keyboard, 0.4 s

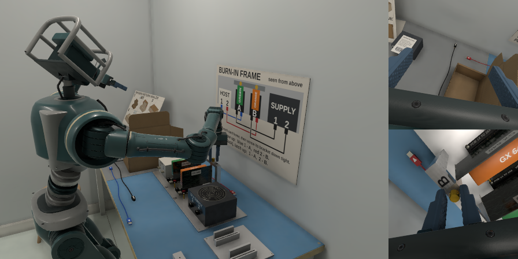R 89 509 1143, 0 100 -1, -100 0 -2, 20. L -400 240 1476, 68 51 52, 61 -1 -79, 110. Base. Camera 669, 0 31 95, 100 0 0

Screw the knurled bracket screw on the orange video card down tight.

R> q12
